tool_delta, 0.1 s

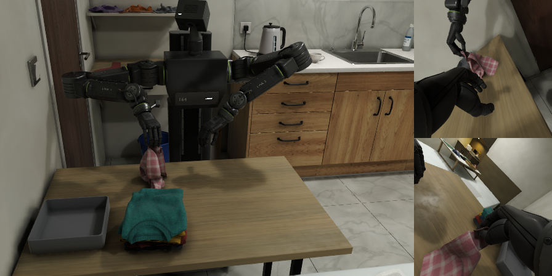R -167 572 1175, 13 97 -20, 51 -24 -82, 0, tips 13 42 101, 18 47 105, 3 46 104, -11 42 102, -24 45 92. L 16 617 1284, -12 99 -7, 87 14 47, 35, tips 13 -16 104, 18 -63 105, 3 -63 105, -11 -63 102, -23 -65 92. Base. Camera 1489, 1 42 91, 100 -2 0

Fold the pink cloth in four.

R500500500t504521487i499485493m501494497r500500500l500500500 L502495501500500499500t500500500i500501500m500500500r500501500l500500500
